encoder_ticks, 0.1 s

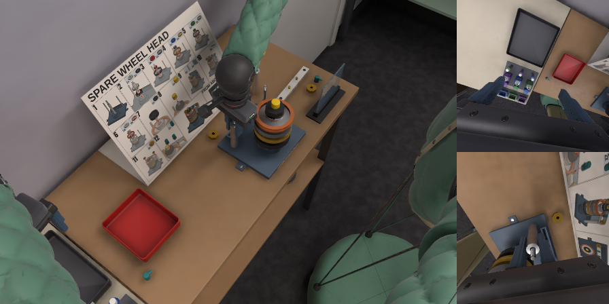R joints 95 21 -112 114 -95 69 18, 610 65 961, 0 0 -100, 96 -26 0, 21. L joints -30 117 20 101 111 -73 20, 709 594 1185, 0 0 -100, 0 -100 0, 110. Torso joints 776. Camera 298 659 1903, 26 -47 -84, -88 -47 -1
3126,2291,769,3349,964,2834,2258,21,1705,3381,2272,3197,3311,1217,2271,110,776

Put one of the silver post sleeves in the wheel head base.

3121,2289,767,3345,960,2832,2258,32,1705,3381,2272,3197,3311,1217,2271,110,776
